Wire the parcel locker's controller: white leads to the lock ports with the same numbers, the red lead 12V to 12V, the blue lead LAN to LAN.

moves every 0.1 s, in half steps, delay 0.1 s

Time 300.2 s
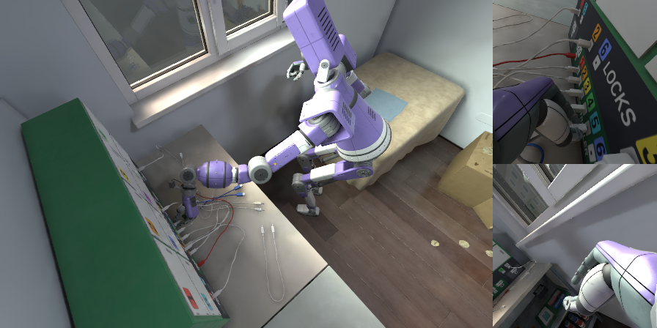C557 R551719536453536419414500551013t515527624i515566625m506544574r490541566e643732514 L412738334433564463434471570000t512465624i516444626m506455563r490457556e501708379

hold
hold
L496500497t504483494i503520492
L501500497t500501500i500501500
L501500497i499499500
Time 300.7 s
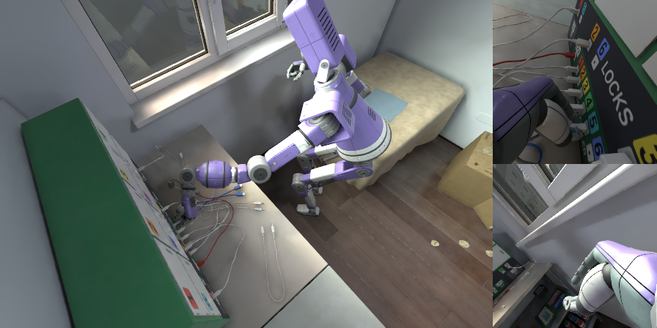C557 R551719536453536419414500551013t515527624i515566625m506544574r490541566e643732514 L412738334433564463435471570000t512464624i517444627m506455563r490457556e501708379

Lt500501500i499498500
Lt500501499i499498499
Lt501502499i500498499
Lt502507500i499491499m500500502r500501504
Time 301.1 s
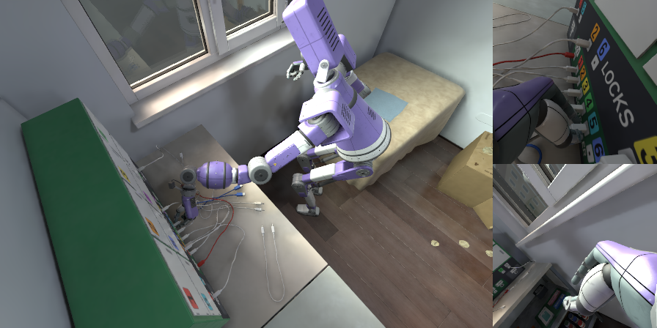C557 R551719536453536419414500551013t515527624i515566625m506544574r490541566e643732514 L412738334432564464435471570004t511467624i516442627m506455563r490457556e501709378

Lt503508500m500501507r500502506
Lt502505501m500500505r500503507
Lt501500500i498493500m500500503r500501505
L504500498t501498500m500501504r500501504
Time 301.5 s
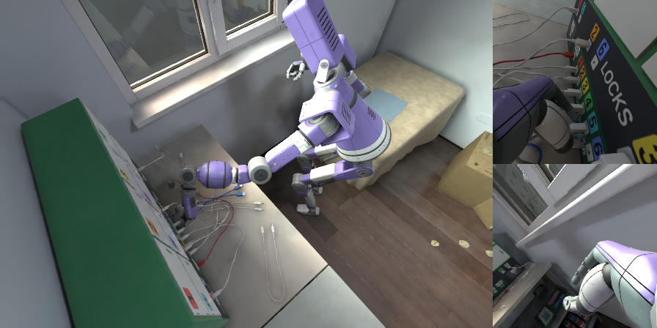C557 R551719536453536419414500551013t515527624i515566625m506544574r490541566e643732514 L412738334432564464435471570013t514474624i516437625m506456568r490459562e501709378

L512494501499502498500i498493500
L521486505499504498500m500500505
L529476512497512499500i498494501m500500502e536524461
L532468519497520499500i499499501m500499502
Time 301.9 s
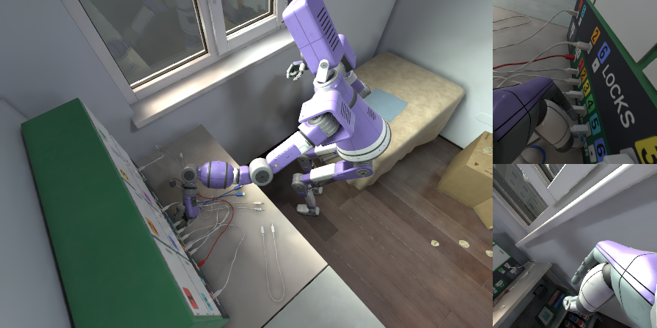C557 R551719536453536419414500551013t515527624i515566625m506544574r490541566e643732514 L415736335432564465437472572013t515473624i515431625m506457573r490460566e505712374

L536462527495528498500i500503500m500500501
L537462528494534496500i501504500
L532464528494536496500
L528464528494536496500
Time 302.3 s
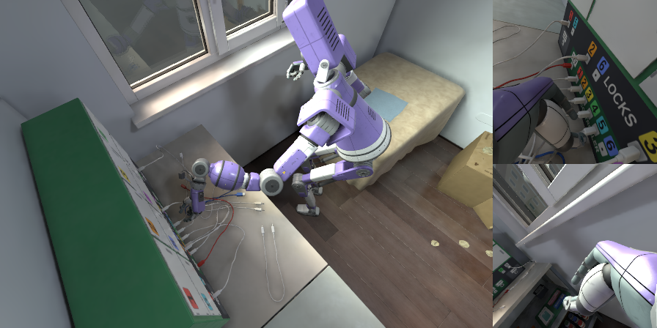C557 R551719536453536419414500551013t515527624i515566625m506544574r490541566e643732514 L422728341427564477453476585013t515473624i515433625m507457574r490460566e516716364

L524468530492536497500
L520472530492536497500
L516474532492536497500e535490462
L511476535493536499500e529486465
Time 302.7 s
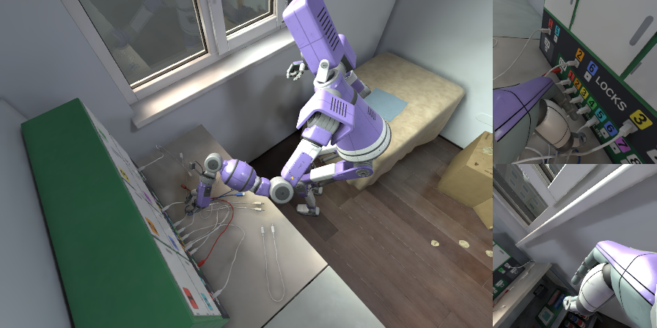C557 R551719536453536419414500551013t515527624i515566625m506544574r490541566e643732514 L426722347424564491473481594012t515473624i515434626m507457574r490460566e522717358

L508482538493536499500
L502486539493536499500
L498490539494536501500
L491496540494536501500
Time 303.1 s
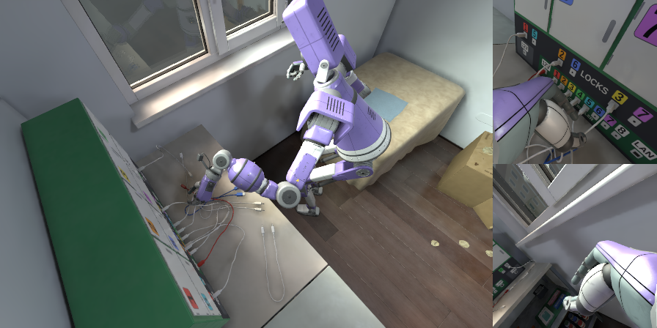C557 R551719536453536419414500551013t515527624i515566625m506544574r490541566e643732514 L428718357425565510502487599012t515473624i515434626m507457574r490460566e529714351

L488502542494536501500
L485504541495536503500
L481508541493536504500e511494490
L478514540493536504500e505492493
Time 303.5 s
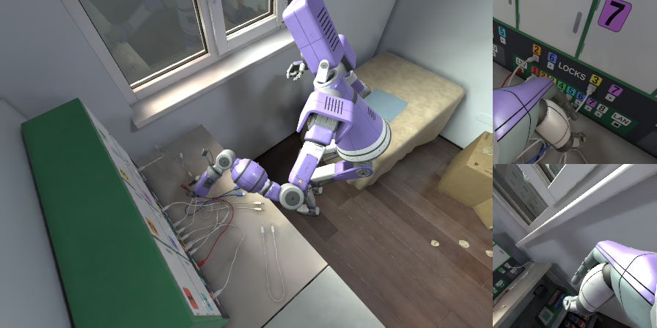C557 R551719536453536419414500551013t515527624i515566625m506544574r490541566e643732514 L425718366429565526528492596012t515473624i515434626m507457574r490460566e531713349

L472526537495536503500
L469532532496534505500
L469540527496530505500
L474542520496526505500
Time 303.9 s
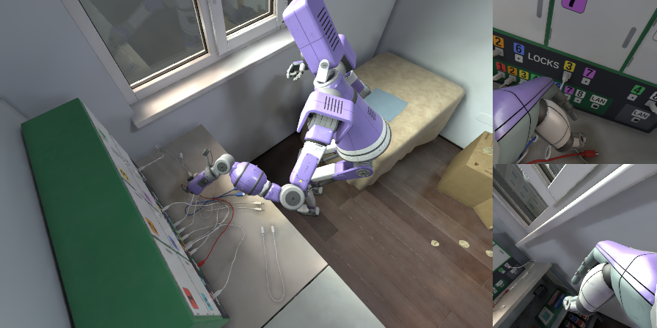C557 R551719536453536419414500551013t515527624i515566625m506544574r490541566e643732514 L420723374435565539549497587012t515473624i515434626m507457574r490460566e531713349

L484540513496518502500
L494532505498508501500
L498520501
hold
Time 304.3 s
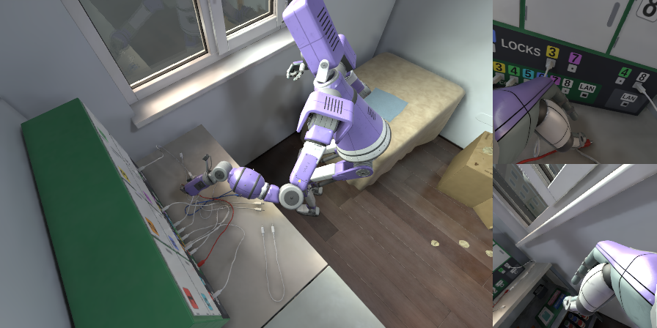C557 R551719536453536419414500551013t515527624i515566625m506544574r490541566e643732514 L417731377439565546560500580012t515473624i515434626m507457574r490460566e531715351

hold
L500500500
L498500501
L492504506500498500500
L482508514500494500500
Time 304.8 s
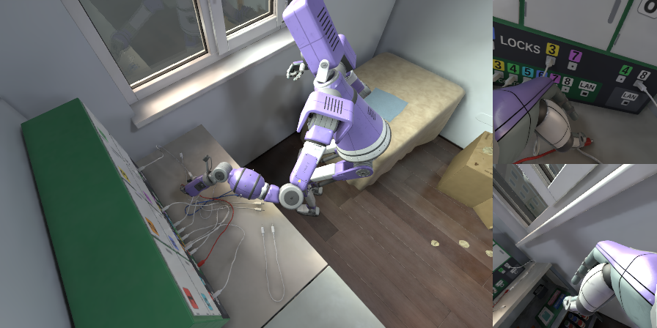C557 R551719536453536419414500551013t515527624i515566625m506544574r490541566e643732514 L416732377439565546560500580012t515473624i515434626m507457574r490460566e531716351

L471514522502490499500
L463518525503488501500
L465528524501486502500
L475536522500486500500e476524541
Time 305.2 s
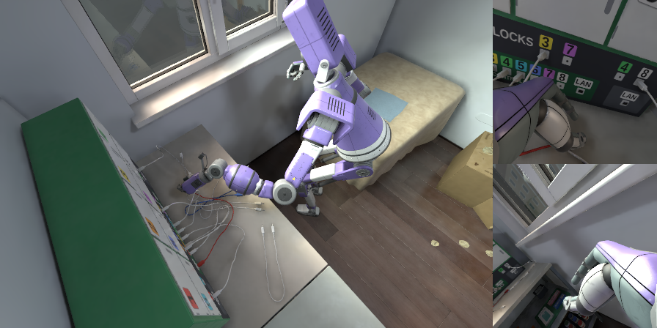C557 R551719536453536419414500551013t515527624i515566625m506544574r490541566e643732514 L410735381436564542554499584012t515473624i515434626m507457574r490460566e526720358

L492542511e494518523
L505540497498496501500e510514506
L510534493
L507526496
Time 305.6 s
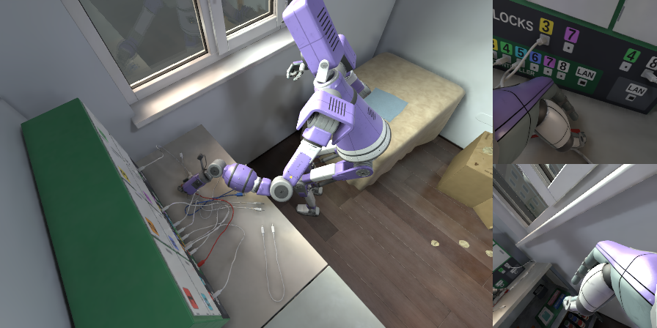C557 R551719536453536419414500551013t515527624i515566625m506544574r490541566e643732514 L409744383434564538550500587012t515473624i515434626m507457574r490460566e524725364

L505518497
L504514498
L502508499
hold
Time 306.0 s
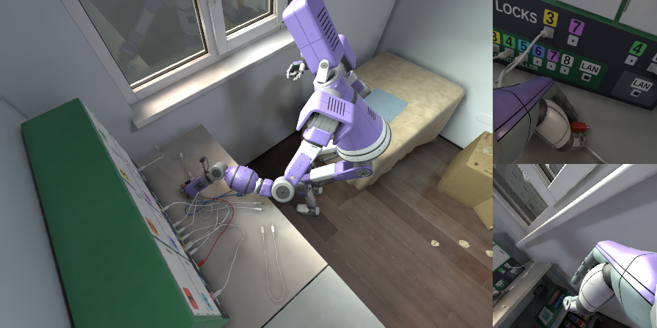C557 R551719536453536419414500551013t515527624i515566625m506544574r490541566e643732514 L409747382433564538550500587012t516473624i515434626m507457574r490460566e526726364

hold
Lt499499501i500503500
Lt499497500i500505500
Lt499496500i500505500
Lt499495500i501506500
Li501506500
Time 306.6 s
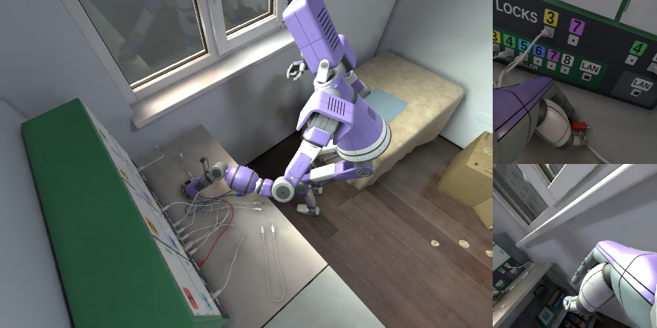C557 R551719536453536419414500551013t515527624i515566625m506544574r490541566e643732514 L409747382433564538550500587008t516470624i515438626m507457574r490460566e526726364

Lt498495500i500506500
Lt498494500i500506500
Lt498496499i500501499
Lt499492498i502508498m500500499
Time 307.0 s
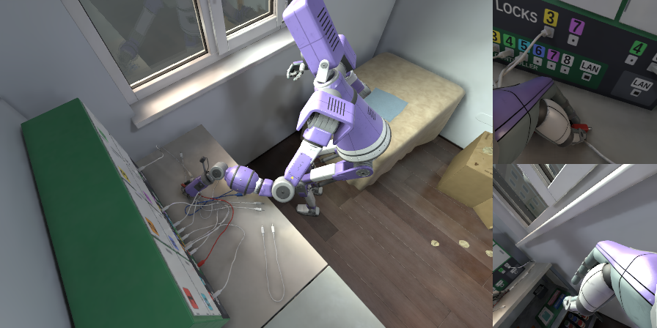C557 R551719536453536419414500551013t515527624i515566625m506544574r490541566e643732514 L409747382433564538550500587003t517468625i516443626m507457574r490460566e526726364

Lt499485495i502515495m500500497r500499498
Lt500482494i503519494r500500497
Lm500500497
Lm500500497r500500497
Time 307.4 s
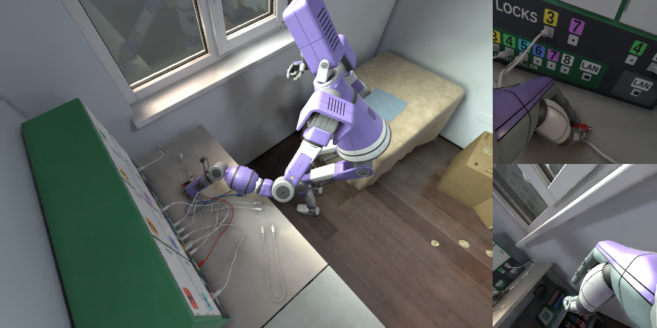C557 R551719536453536419414500551013t515527624i515566625m506544574r490541566e643732514 L409747382433564538550500587001t517467625i516445626m507457572r490460564e526726364

Li503517493m500500497r500500497
Lm500500497
L500500500m500500497r500499497
L502488499
L506474499m500500497r500499497
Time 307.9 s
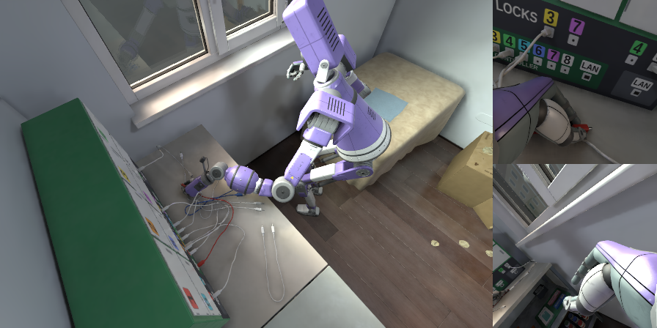C557 R551719536453536419414500551013t515527624i515566625m506544574r490541566e643732514 L409747382433564538550500587001t517467625i516445626m507457567r490460560e526726364

L520456503502498499500
L540448509503496496500
L564444512502492495500t500482494m500499498r500499499e525488469
L582448512503490492500e532488466
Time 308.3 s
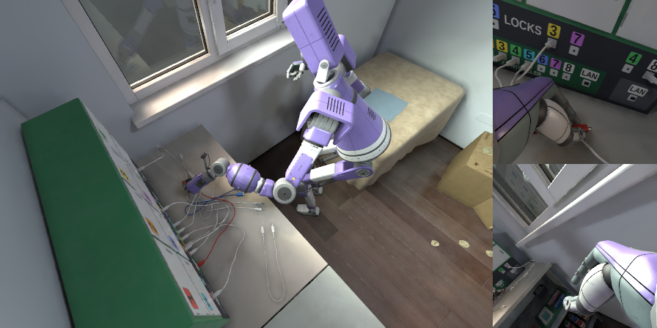C557 R551719536453536419414500551013t515527624i515566625m506544574r490541566e643732514 L414739383434565538548499588001t516467625i516445626m507456565r490459557e527724361

L591454503504488491500e537486463
L597458489504486491500
L595466470505484488500
L586474458505484488500
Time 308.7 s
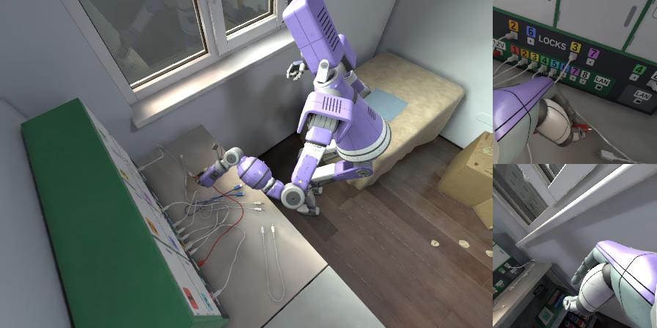C557 R551719536453536419414500551013t515527624i515566625m506544574r490541566e643732514 L435728382434568533539493592001t516466625i516445626m507455563r490458556e538721351

L550486470
L519494488
L502500499501500497500
hold
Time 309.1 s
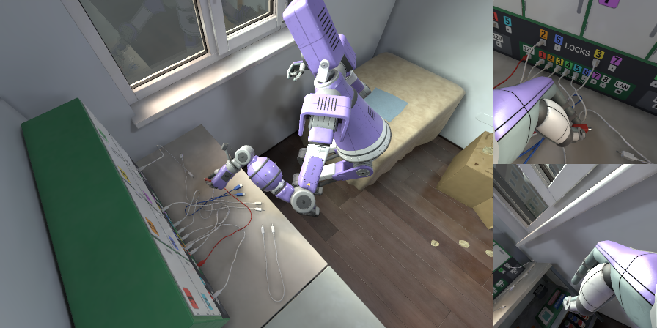C557 R551719536453536419414500551013t515527624i515566625m506544574r490541566e643732514 L444726377435570530533490594001t516466625i516445626m507455563r490458556e542720349

L499500498
hold
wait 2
L499500498
hold
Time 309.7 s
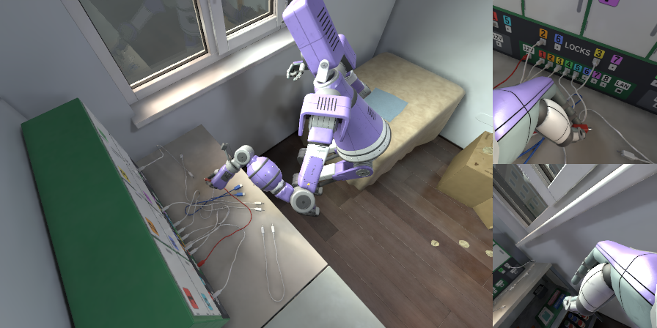C557 R551719536453536419414500551013t515527624i515566625m506544574r490541566e643732514 L444726377436570531533489594001t516466625i516445626m507455563r490458556e542720349

hold
hold
L505494488e505492493
L511488474500498500500e517488485
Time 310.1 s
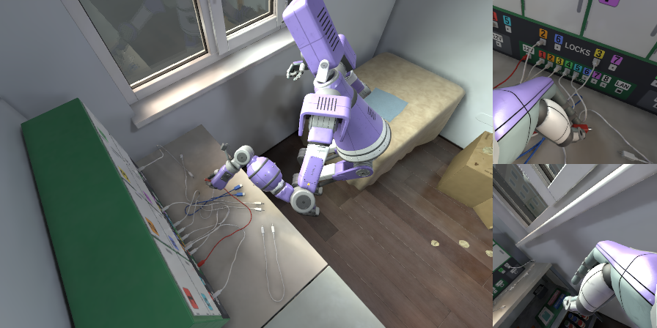C557 R551719536453536419414500551013t515527624i515566625m506544574r490541566e643732514 L445725376436570531533489594001t516466625i516445626m507455563r490458556e543719348

L520478456500494500500
L526470442499486503500
L533464427497476504500
L537460418496470505500
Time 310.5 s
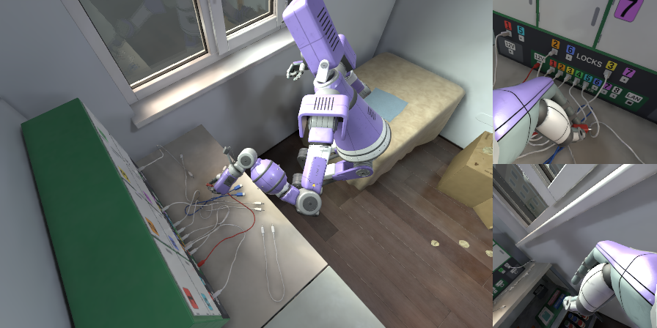C557 R551719536453536419414500551013t515527624i515566625m506544574r490541566e643732514 L450719364432569524524491597001t516466625i516445626m507455563r490458556e548718346

L539460417496466505500
L540464419494462505500
L540470424494462505500e512494494
L542474423493462504500
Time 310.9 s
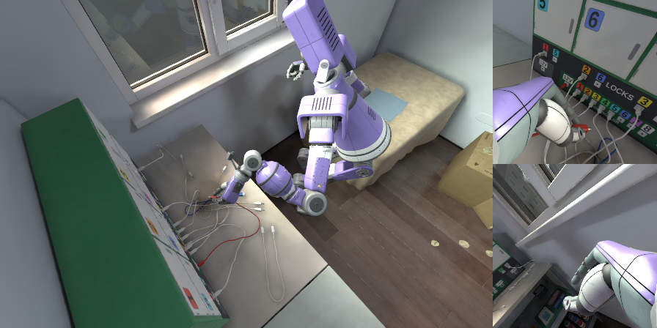C557 R551719536453536419414500551013t515527624i515566625m506544574r490541566e643732514 L458712346426567503499495600001t516466625i516445626m507455563r490458556e552718345

L547480420493462504500
L550486414495460503500
L554492412495464503500t502482494r500499499e530506501
L557496413495472503500e539508502
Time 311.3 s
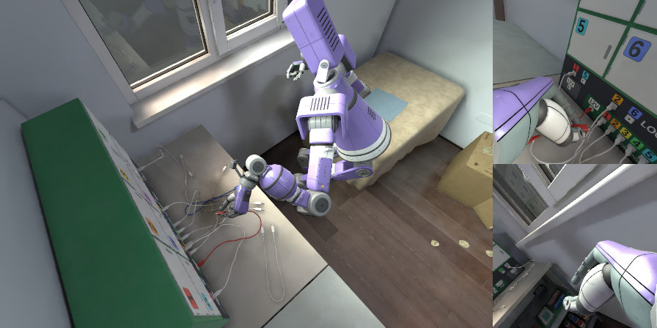C557 R551719536453536419414500551013t515527624i515566625m506544574r490541566e643732514 L469708328427565480473498596001t516466625i516445626m507455563r490457556e557719345

L560502411496480502500e548514507
L560508411497486499500e550518510
L558518410499486498500e549518513
L558528410500484500500e546516515
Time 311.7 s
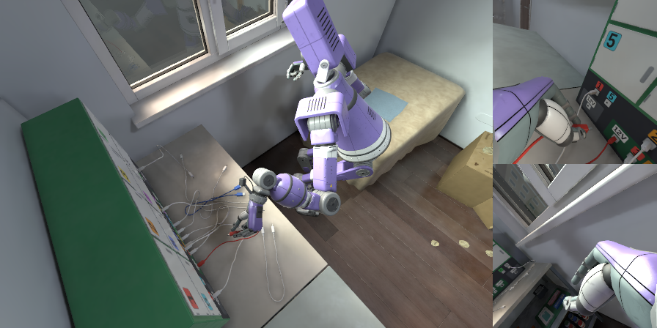C557 R551719536453536419414500551013t515527624i515566625m506544574r490541566e643732514 L482710308430565471461499592001t517467625i516445626m507455563r490457555e567723347

L554538416498484501500e542516517
L550546421498484501500e536516518
L541558421500482500500e523514515
L525564422500482500500e505510511
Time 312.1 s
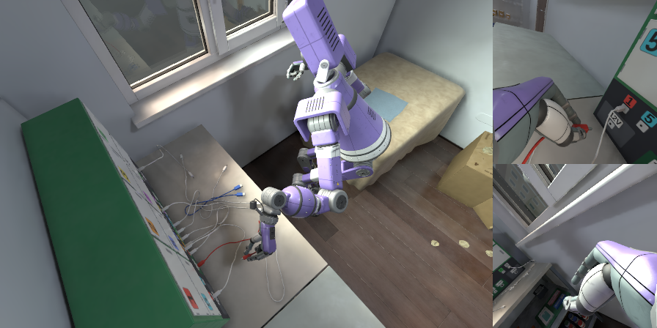C557 R551719536453536419414500551013t515527624i515566625m506544574r490541566e643732514 L491718293433564463452499588001t517467625i516445626m507455563r490457555e573725350

L492566428500482500500e478504500
L458564436500482500500e446496491
L428556447500484500500e420488484
L414544459498486501500e410480485
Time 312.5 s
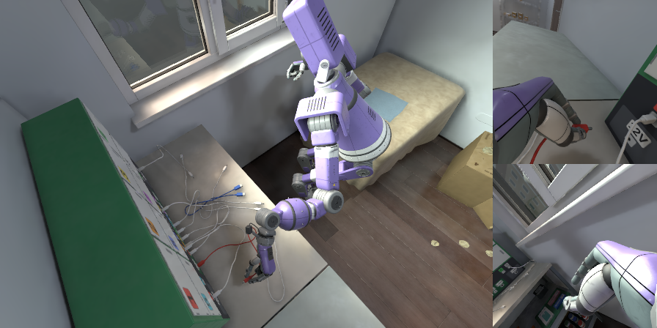C557 R551719536453536419414500551013t515527624i515566625m506544574r490541566e643732514 L488732278438565456441499581001t517467625i516445626m507455563r490457555e569726350

L415532469498490501500
L423522476498492501500
L442514482
L461506489
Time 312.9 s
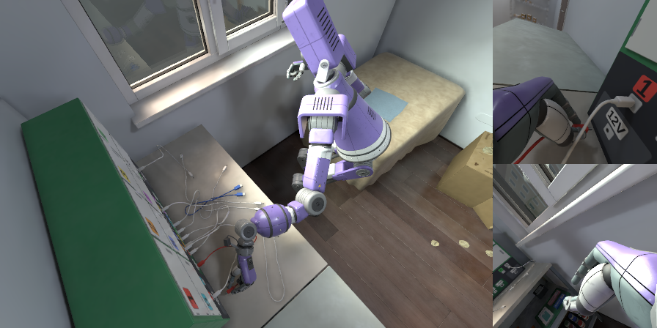C557 R551719536453536419414500551013t515527624i515566625m506544574r490541566e643732514 L472739271441564451435500576001t517467625i516445626m507455563r490457555e551722348

L478502496t500482494
hold
hold
L499498498
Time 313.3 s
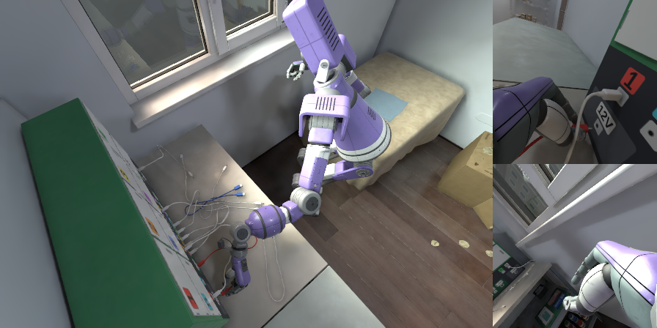C557 R551719536453536419414500551013t515527624i515566625m506544574r490541566e643732514 L468739270441564451435499576001t516466625i516445626m507455563r490457555e546720348

hold
hold
hold
L500498500502498504500
L499498498505496506500
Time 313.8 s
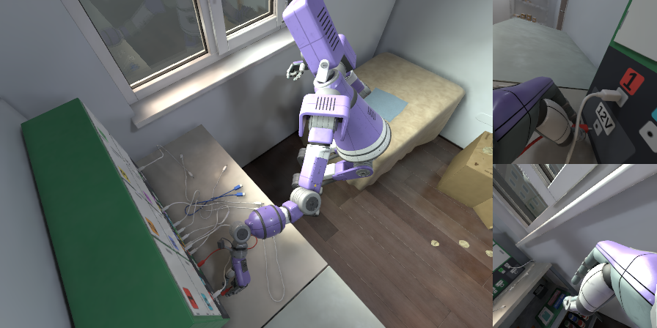C557 R551719536453536419414500551013t515527624i515566625m506544574r490541566e643732514 L468739269441564451435499576001t516466625i516445626m507455563r490457555e546719348

L496496497506494508500
L496496497505494509500
L498498496
L497500495
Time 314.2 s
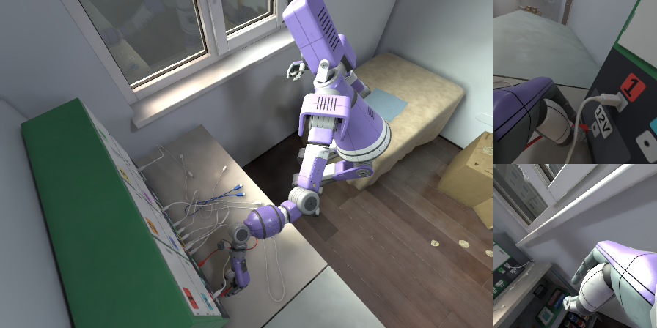C557 R551719536453536419414500551013t515527624i515566625m506544574r490541566e643732514 L467739269439562451433493574001t516466625i516445626m507455563r490457555e544719348

L495500496
L495500496
L495500496
L495500496
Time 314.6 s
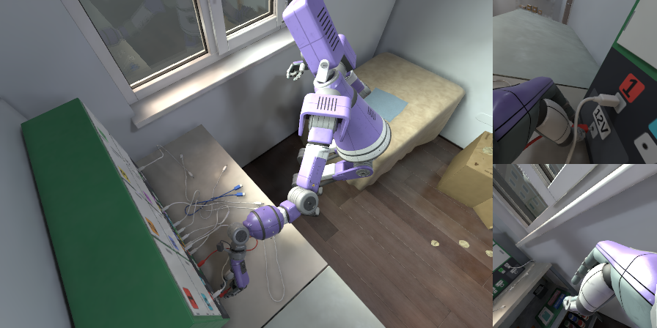C557 R551719536453536419414500551013t515527624i515566625m506544574r490541566e643732514 L467739268439562451433493574001t516466625i516445626m507455563r490457555e543719348

L495502496
L496500497
L495500498
hold
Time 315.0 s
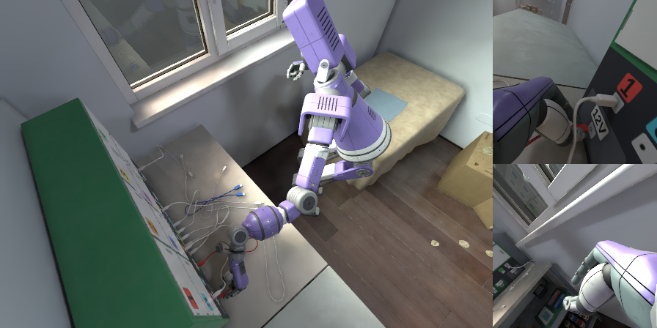C557 R551719536453536419414500551013t515527624i515566625m506544574r490541566e643732514 L466739267439562451433493574001t515466625i516445626m507455563r490457555e542718348

hold
hold
L495500498t502474490i505526488r500500501
L493500499t504465484i507534481
L490500498t504465483i507535480
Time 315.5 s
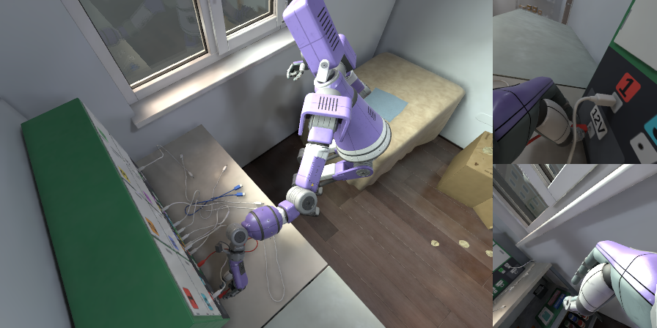C557 R551719536453536419414500551013t515527624i515566625m506544574r490541566e643732514 L466738267439562451433493574000t515465625i516445626m507455563r490457556e541718348

L489500496
L487500496r500500499
L485502497
L484502495
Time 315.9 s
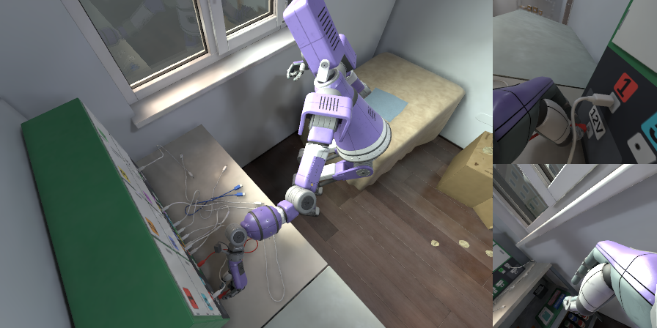C557 R551719536453536419414500551013t515527624i515566625m506544574r490541566e643732514 L465738267440563450432493573000t514464624i516444626m507455563r490457556e540717348

L484502495
hold
hold
hold
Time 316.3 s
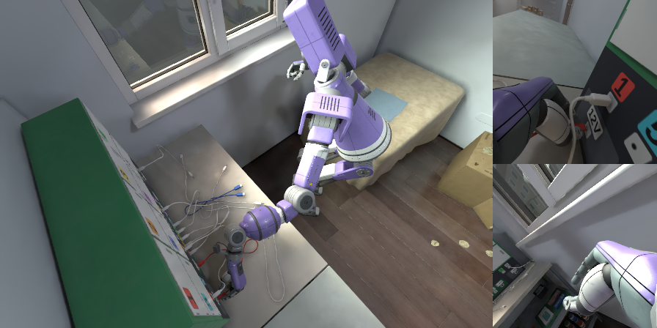C557 R551719536453536419414500551013t515527624i515566625m506544574r490541566e643732514 L464738267440563450432493573000t513463624i516443627m507455563r490457555e539717348

L488502499t506465482i508540477
L487500502t507464482
L482500500
L477502498i509541476
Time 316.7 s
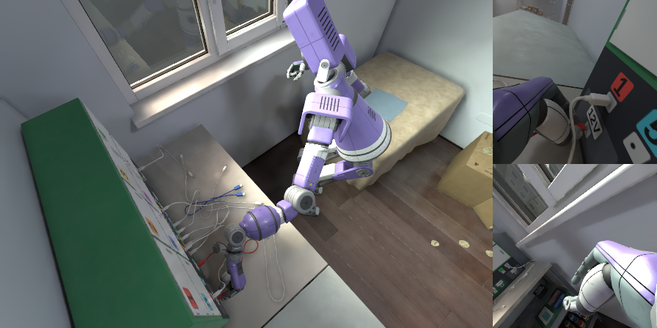C557 R551719536453536419414500551013t515527624i515566625m506544574r490541566e643732514 L464738267440563450432493573000t513462624i516442627m507455563r490457555e539717348

L477502498
hold
hold
hold
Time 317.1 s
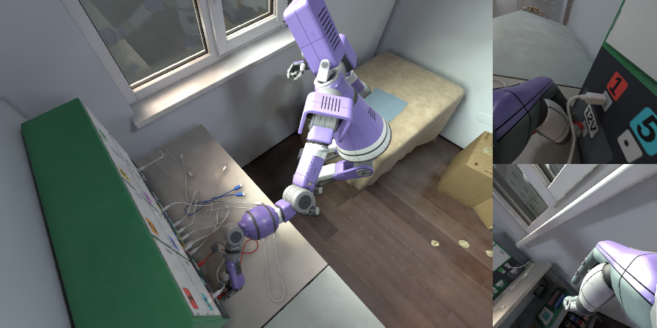C557 R551719536453536419414500551013t515527624i515566625m506544574r490541566e643732514 L463737267440563450432493573000t511459623i515439627m507455563r490457555e538716348

L495504496t508472486i509541479r500500501
L504502494t506487494i505524490m500499503r500502504e513498491
L504502494t504506500i501503497m500501505r501504507
Lt503513501i496494498m500501510r500502507
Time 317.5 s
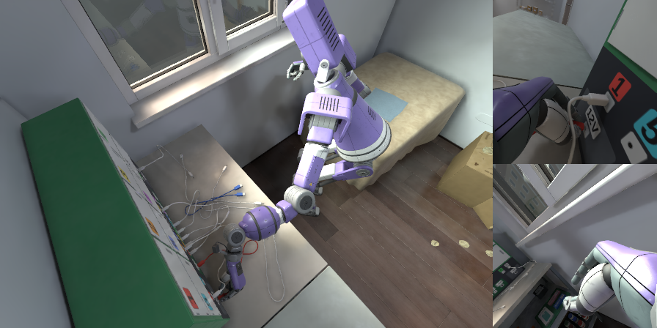C557 R551719536453536419414500551013t515527624i515566625m506544574r490541566e643732514 L464738266440562451433493574000t511460622i525447625m507455566r490459559e540716347

Lt505515502i490485500r500501507
Lt503513502i495488501
Lt502508501i498497500
hold
